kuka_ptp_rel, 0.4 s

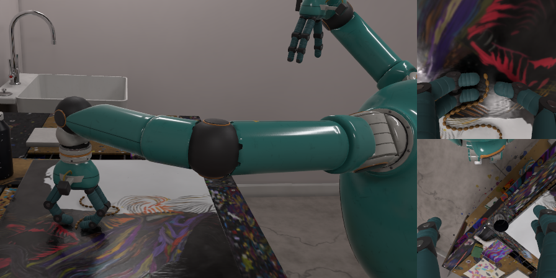R joints 143 41 -53 94 -50 115 -169, 304 -2 1232, 0 0 -100, 0 100 0, 126, tips 0 -75 146, 12 74 147, -12 74 147. L joints 79 87 -56 66 -86 89 30, 524 555 893, -1 1 -100, 86 51 0, 18, tips 0 18 130, 12 -17 131, -12 -17 131. Torso joints 416. Camera -123 1069 1369, 52 -79 -32, -82 -57 7

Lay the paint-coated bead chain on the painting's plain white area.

L: PTP_REL {A1 0.00, A2 -0.04, A3 -0.01, A4 -0.06, A5 -0.01, A6 0.00, A7 -0.03}
L: GRIP(4.9)
L: SET_thumb({thumb_x 0.0, thumb_y -6.3, thumb_z -0.7})
L: SET_index({index_x 0.0, index_y 7.2, index_z -0.3})
L: SET_middle({middle_x 0.0, middle_y 7.0, middle_z -0.5})
